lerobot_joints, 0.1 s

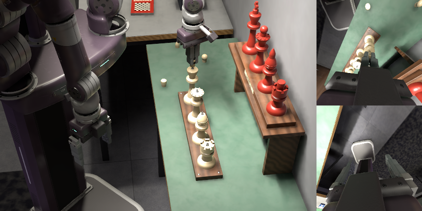R joints -8 12 29 126 0 13 8, 315 -152 202, 0 0 -100, 0 -100 0, 94. L joints 36 6 40 116 0 16 123, 280 347 200, 1 1 -100, 36 93 1, 7. Torso joints 808. Base. Camera 1049 -726 1163, -49 57 -66, 77 64 -2
{"right_j1.pos": -8.2, "right_j2.pos": 12.4, "right_j3.pos": 29.0, "right_j4.pos": 126.2, "right_j5.pos": 0.0, "right_j6.pos": 12.5, "right_j7.pos": 8.1, "right_grip.pos": 100, "left_j1.pos": 35.7, "left_j2.pos": 6.3, "left_j3.pos": 40.5, "left_j4.pos": 116.4, "left_j5.pos": -0.2, "left_j6.pos": 16.3, "left_j7.pos": 123.3, "left_grip.pos": 8, "t1.pos": 807.8, "forward.pos": 0.0, "left.pos": 0.0, "turn_left.pos": 0.0}

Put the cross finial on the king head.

{"right_j1.pos": -8.2, "right_j2.pos": 12.4, "right_j3.pos": 29.0, "right_j4.pos": 126.2, "right_j5.pos": 0.0, "right_j6.pos": 12.5, "right_j7.pos": 8.2, "right_grip.pos": 100, "left_j1.pos": 35.8, "left_j2.pos": 6.9, "left_j3.pos": 40.8, "left_j4.pos": 116.0, "left_j5.pos": -0.2, "left_j6.pos": 15.8, "left_j7.pos": 123.2, "left_grip.pos": 0, "t1.pos": 807.8, "forward.pos": 0.1, "left.pos": 0.0, "turn_left.pos": 0.0}
